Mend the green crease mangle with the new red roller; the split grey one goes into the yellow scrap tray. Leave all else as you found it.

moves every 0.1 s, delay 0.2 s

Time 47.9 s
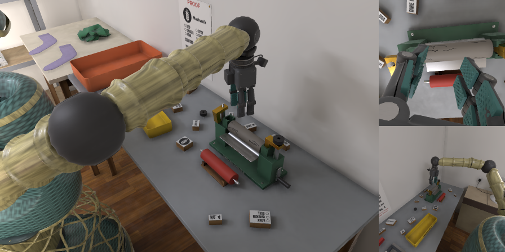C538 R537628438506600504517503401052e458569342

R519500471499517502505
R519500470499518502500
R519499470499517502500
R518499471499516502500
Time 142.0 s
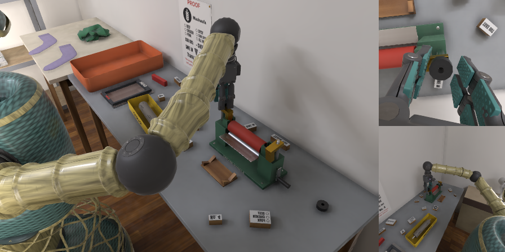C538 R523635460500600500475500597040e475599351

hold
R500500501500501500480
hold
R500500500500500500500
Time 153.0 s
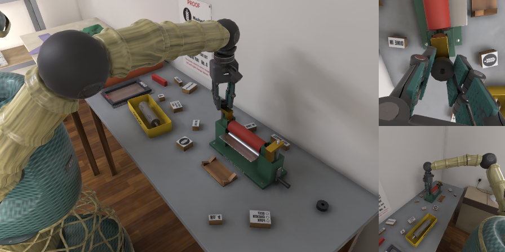C538 R523636459500600501400500502028e447549370

R501499503500517501500
hold
R500500499500501500500
R500500499500498500500
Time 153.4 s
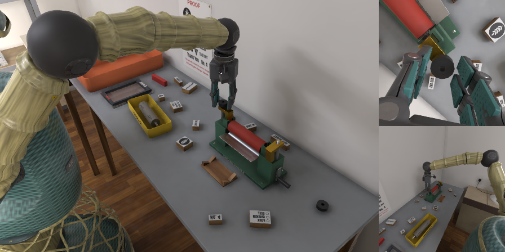C538 R523636460500600500408500538041e444547375

R500500501500489500500
R500500500500477500500
R500500499500463500500
R499500499500452499500
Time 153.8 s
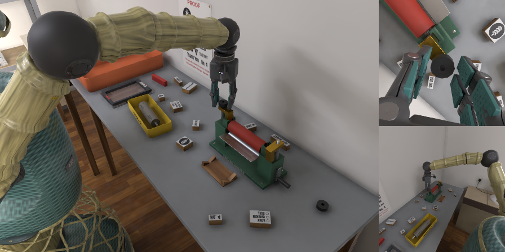C538 R523636460500600500405500532040e445547374

R499500500501448499500
R500500500501447500500
R500500500500447500500
R500501501500447499500
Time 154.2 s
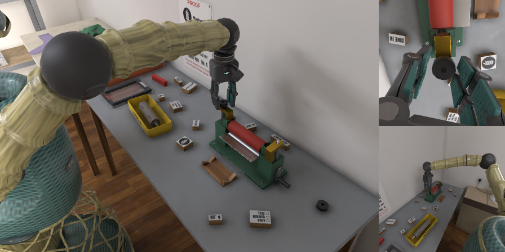C538 R523636460500600500406500467040e452555366

R500500500501447499500
R500500499501447500500
R500500500500448500500
R500500500500448499500
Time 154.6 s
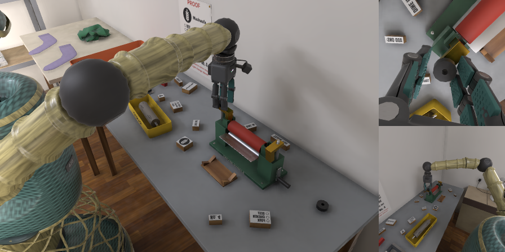C538 R523636460500600500459500409040e459564359

R499500500501447499500
R499501500501447500500
R500501500500447500500
R500500501500447500500
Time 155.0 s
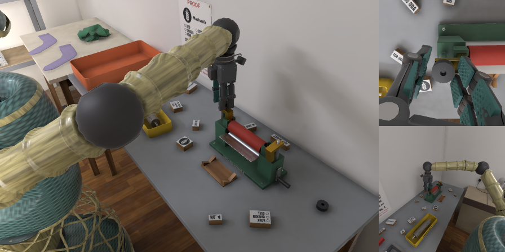C538 R523636459500600500547500412040e465576354

R500500500501448500500
R500500499501447499500
R500500500500447499500
R499500501500447499500
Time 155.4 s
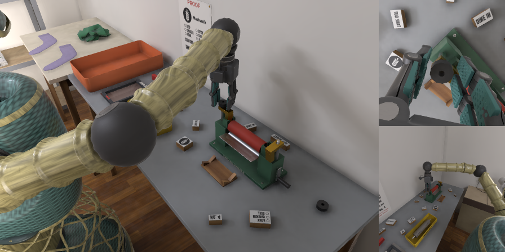C538 R523636460500600500593500463040e468582353

R500500501500447500500
R500500500500447500500
R500500500501447500500
R500500500501447500500
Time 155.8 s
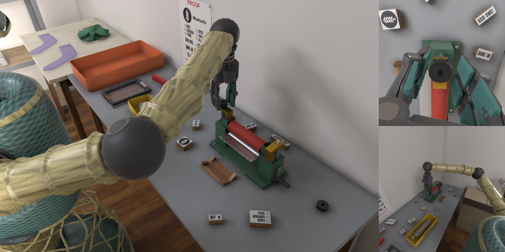C538 R523636460500600500591500542040e472589352

R500500500500448499500
R500501500500449499500
R499500500501450500500
R500500500501450500500
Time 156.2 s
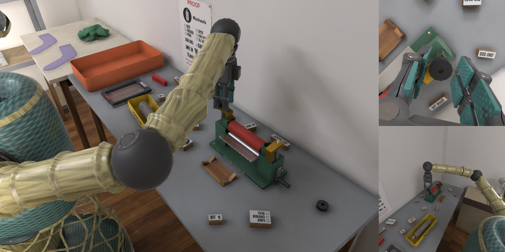C538 R523636459500600500533500594040e474596351

R500500500500450499500
R499500501500450499500
R500500501501457500500
R500500500500467500500
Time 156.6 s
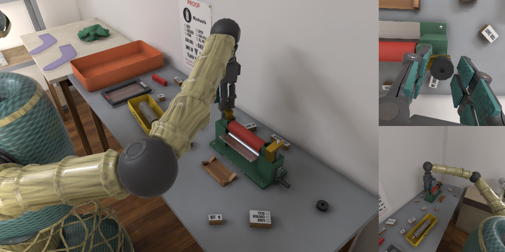C538 R523636459500600500459500591040e476601351

R500500500500480500500
R499500501500492500500
hold
R500500500500500500480
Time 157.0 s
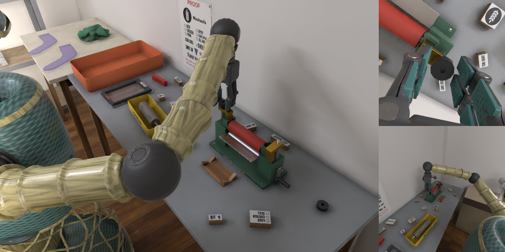C538 R523636460500600500419500559040e477604352

hold
hold
hold
hold
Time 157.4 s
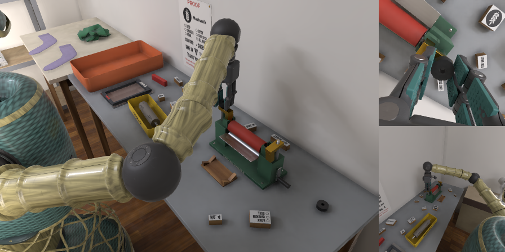C538 R523636459500600500418500558028e477604352

hold
R500500500500511500490
R500500500500524500500
R500500501499536500500
R500500501499546500500e498492500
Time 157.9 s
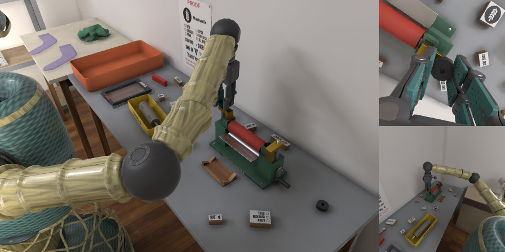C538 R523636459500600500426500567027e477604351

R500499501499551500500
R500499501500552500500
R500499502500553501500
R500499502500553501500
